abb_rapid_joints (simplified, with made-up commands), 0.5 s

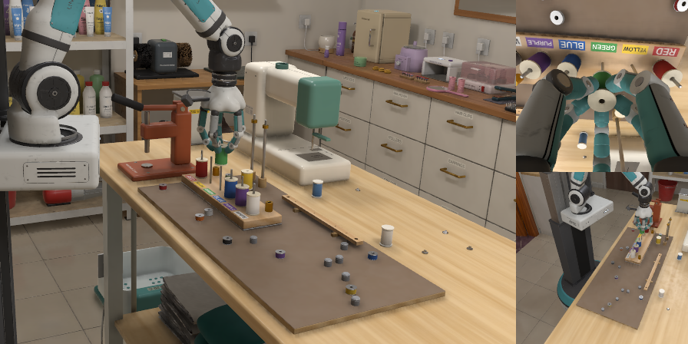R joints -22 12 123 0 46 -35, 454 156 951, 0 -1 -100, 55 84 -1, 25, tips 0 -20 146, 20 -6 147, 12 17 146, -13 17 146, -20 -6 147. Torso joints 653. Camera 179 -1447 1410, 21 93 -31, 98 -21 5
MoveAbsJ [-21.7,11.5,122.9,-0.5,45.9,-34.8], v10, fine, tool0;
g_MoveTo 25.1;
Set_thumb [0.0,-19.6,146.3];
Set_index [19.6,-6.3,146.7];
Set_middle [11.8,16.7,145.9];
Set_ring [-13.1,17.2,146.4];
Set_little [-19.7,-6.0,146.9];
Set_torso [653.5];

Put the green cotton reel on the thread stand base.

MoveAbsJ [-21.7,12.8,123.3,-0.5,44.3,-34.8], v30, fine, tool0;
g_MoveTo 10.3;
Set_thumb [0.0,-9.6,141.0];
Set_index [4.0,-0.2,138.2];
Set_middle [4.0,5.2,138.9];
Set_ring [-3.9,4.8,138.7];
Set_little [-3.3,-2.2,138.6];
